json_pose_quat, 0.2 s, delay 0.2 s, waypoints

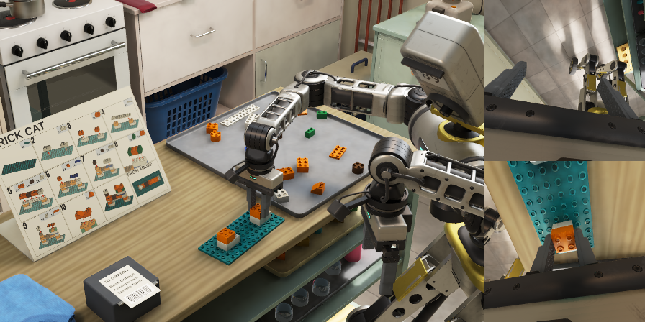R 463 -139 43, 0 -1 -100, 73 -68 1, 30. L 316 378 283, 0 0 -100, 0 -100 0, 110. Base. Camera 631 1316 1081, -7 -85 -52, -100 9 0
{"right": {"position": [0.463, -0.139, 0.043], "rotation": [0.004, 0.918, 0.397, 0.000], "gripper": 0.030}, "left": {"position": [0.316, 0.378, 0.283], "rotation": [0.000, 1.000, 0.000, 0.001], "gripper": 0.110}, "base": [0.000, 0.000, 0.000]}

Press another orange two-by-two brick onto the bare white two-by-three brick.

{"right": {"rotation": [-0.002, 0.919, 0.393, -0.001], "gripper": 0.035}, "left": {"position": [0.319, 0.377, 0.283], "rotation": [0.000, 1.000, 0.000, 0.000]}, "base": [-0.001, 0.000, 0.000]}
